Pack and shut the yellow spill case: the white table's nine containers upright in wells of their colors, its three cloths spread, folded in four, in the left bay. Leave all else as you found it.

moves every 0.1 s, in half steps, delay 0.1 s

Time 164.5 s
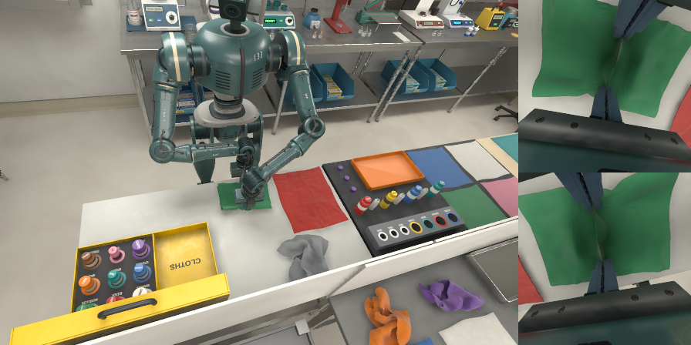C552 R515742418504599485402500478002e439688415 L519742394497599514598500522002e572667436

R500462500 L501462498
R500460500 L501460498
R500460500502500501500 L501460498
R502460501 L501460498
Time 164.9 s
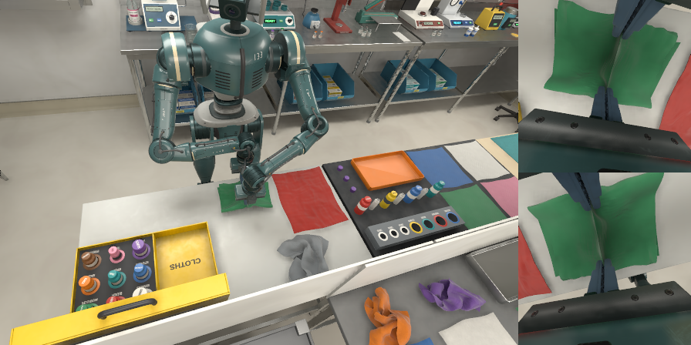C552 R514734418503599485402500478002e439687413 L519734393497599514598500522002e574664435

R502460501 L500460500
R500460500 L500460500
R498460499e507482485 L501460498
R500460500e508472478 L501460498503500500500
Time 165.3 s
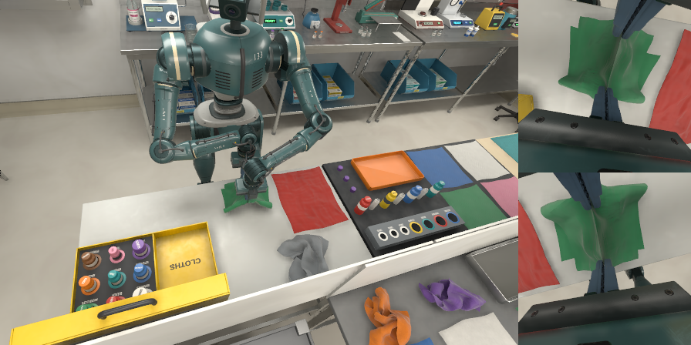C552 R515725418503599486402500478002e441685412 L519725393496599514598500522002e577660434

R499462502e508466472 L501460498
R500462503e510462469 L498460499
R500462500502500501500e509460471 L501462498
R500470500e508466478 L501470498
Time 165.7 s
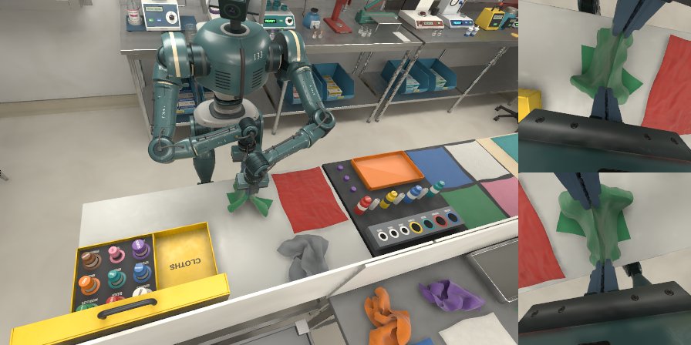C552 R514716418503599485402500478002e442678406 L519716393496599515598500522002e578656433

R500482503e506476484 L501482498
R500492503 L500492497
R500496500 L500496497
hold
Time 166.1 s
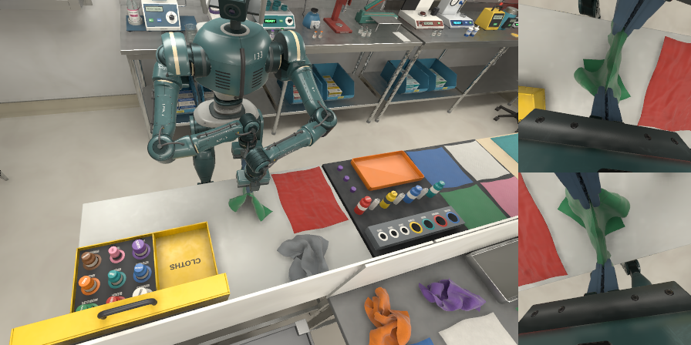C552 R514712418502599486402499478002e444673402 L519712393496599516598500522002e578654433

hold
hold
hold
hold
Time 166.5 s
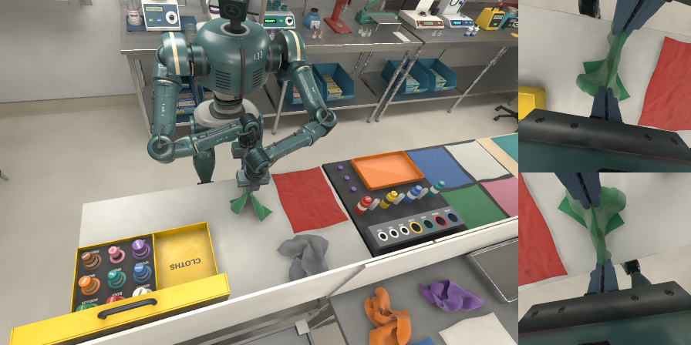C552 R514712418502599486402499478002e444672402 L519712393496599516598500522002e578654433

hold
hold
hold
R502500491e498492496 L502500488
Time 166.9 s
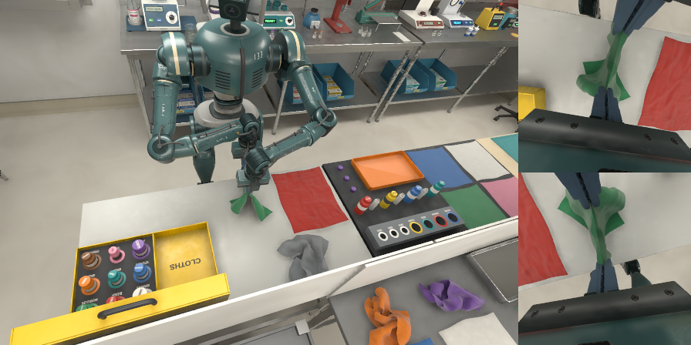C552 R514712418502599486402499478002e444672402 L519712393496599516598500522002e578654433

R505498478e499480489 L505498478498500499500
R510498464e499470483 L508496462
R512496455e497472485 L510496454
R513494451 L510494451
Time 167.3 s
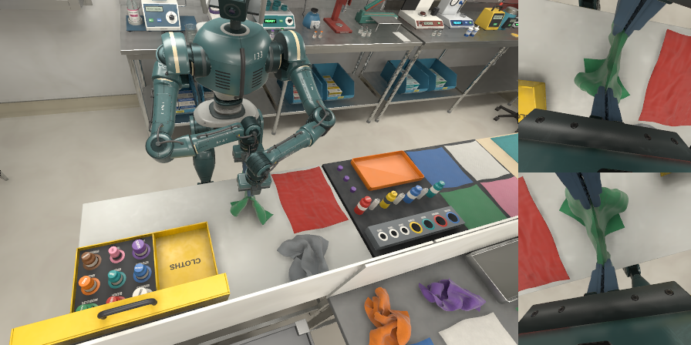C552 R516712414502599486402499478002e443669400 L520712389497599515598500522002e576653432

R513494454500500497500 L510494454497500500500
R510496464 L510494464
R508496475 L506496474
R503498487 L502498488498500499500
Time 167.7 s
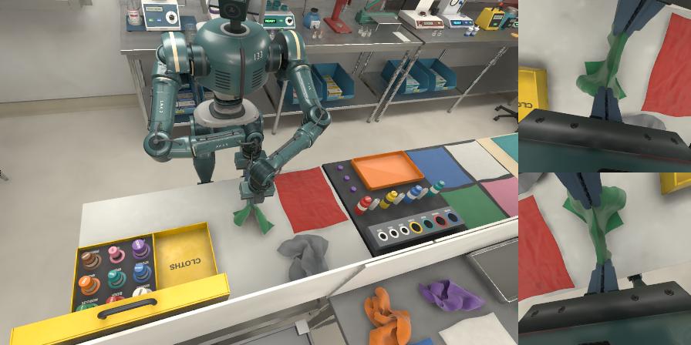C552 R518711404503599486402500479002e443665398 L523710379497599514598500522002e571651430

hold
L500500500
hold
L500500500500500500534
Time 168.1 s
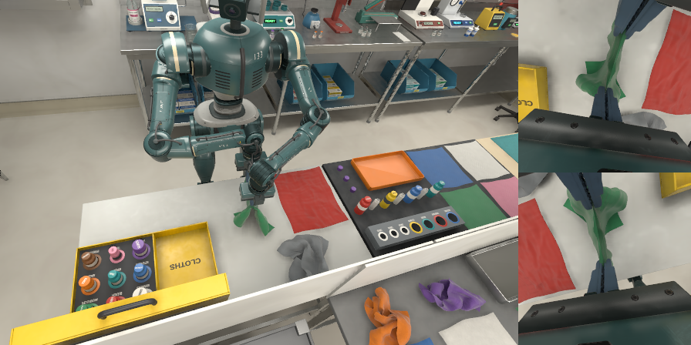C552 R519710403504599486402500479002e443665398 L523710378497599514598500522002e570650429

hold
hold
hold
hold
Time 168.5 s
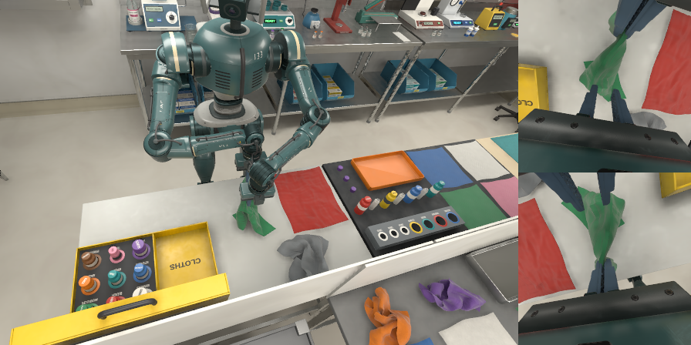C552 R518711403503599486402500479002e443665398 L523710378497599514598500522030e570650429

hold
hold
hold
L511496499500492500500
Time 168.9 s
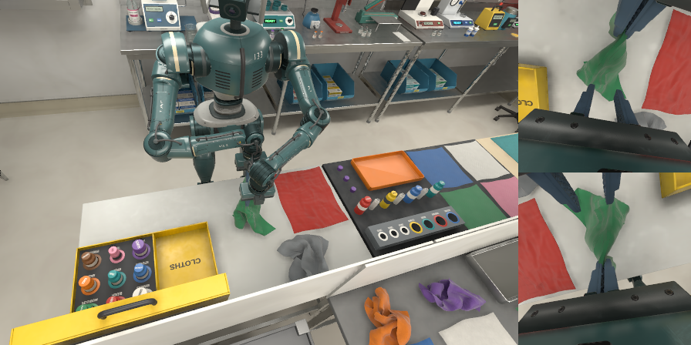C552 R518711403503599486402500479002e443665398 L523710378497599514598500522036e570650429

L525492498500484500500
L542486497498474499500
L552482497497468497500e546488513
L558478497497464497500e550488516
